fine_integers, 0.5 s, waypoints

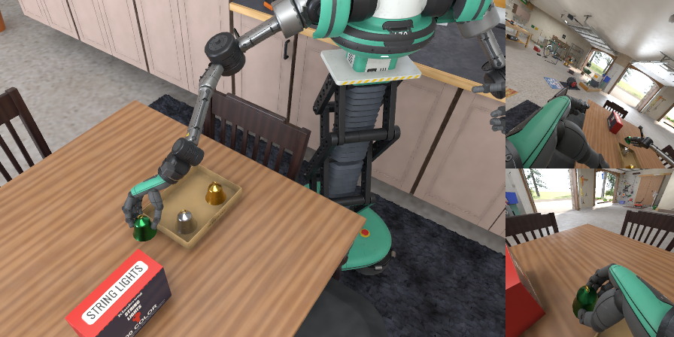R 409 -754 997, 55 -17 -82, -29 -96 0, 41, tips 15 19 124, 21 75 125, 4 75 125, -12 69 122, -28 72 109. L 450 36 1322, -21 -92 -33, -96 26 -13, 96, tips 15 12 123, 21 -106 124, 4 -106 125, -13 -107 122, -28 -104 102. Camera 1047 -583 1836, -68 12 -72, 17 99 1
40914,-75413,99660,28813,-4293,9054,4072,1522,1925,12393,2057,7454,12518,370,7540,12517,-1233,6920,12201,-2791,7160,10899,45016,3593,132219,11602,-16708,9784,9600,1505,1196,12310,2111,-10563,12425,398,-10617,12530,-1256,-10692,12153,-2811,-10437,10222

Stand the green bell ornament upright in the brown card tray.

33550,-68500,102698,26864,-8932,8441,2580,1597,2983,12198,2072,6889,12435,393,7128,12430,-1235,6914,12204,-2784,7145,10898,44958,3600,132236,11599,-16709,9789,9600,1503,1195,12310,2112,-10563,12425,398,-10616,12531,-1257,-10692,12153,-2812,-10437,10222
